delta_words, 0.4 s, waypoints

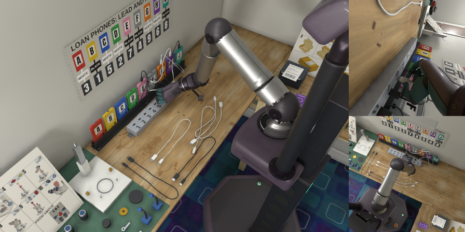R -76 1106 1075, -70 50 51, -55 8 -83, 4, tips 17 33 107, 18 59 108, 6 44 65, -10 42 57, -22 41 52. Base. Camera 1168, 0 76 65, 100 0 0

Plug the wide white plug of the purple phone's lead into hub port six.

R right 3 down 3 away 4 tipnear 5 tipleft 4 close 4t500503498i501495498m500500500r500500500l501500499 B500500500
